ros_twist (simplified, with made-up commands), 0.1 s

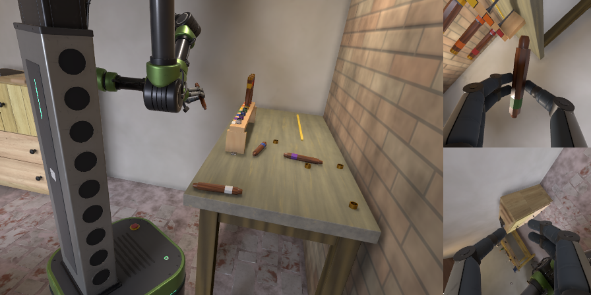R 340 187 1132, 4 84 -54, -22 -52 -83, 36, tips 0 -27 146, 12 26 147, -12 26 146. L 503 83 894, 99 -8 -8, 1 74 -67, 15, tips 0 18 145, 12 -14 145, -12 -14 145. Base. Camera -362 -863 1181, 68 61 -39, 69 -72 8

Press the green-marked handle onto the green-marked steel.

right_twist: {linear: {x: 0.000, y: 0.000, z: 0.000}, angular: {x: 0.00, y: 0.00, z: 0.00}}
right_gripper: {position: 0.036}
right_thumb: {thumb_x: 0.000, thumb_y: 0.000, thumb_z: 0.000}
right_index: {index_x: 0.000, index_y: 0.000, index_z: 0.000}
right_middle: {middle_x: 0.000, middle_y: 0.000, middle_z: 0.000}
left_twist: {linear: {x: 0.041, y: -0.152, z: 0.078}, angular: {x: 0.52, y: -0.27, z: -0.41}}
left_gripper: {position: 0.000}
left_thumb: {thumb_x: 0.000, thumb_y: 0.000, thumb_z: 0.000}
left_index: {index_x: 0.000, index_y: 0.000, index_z: 0.000}
left_middle: {middle_x: 0.000, middle_y: 0.000, middle_z: 0.000}
cmd_vel: {linear: {x: 0.000, y: 0.000}, angular: {z: 0.00}}
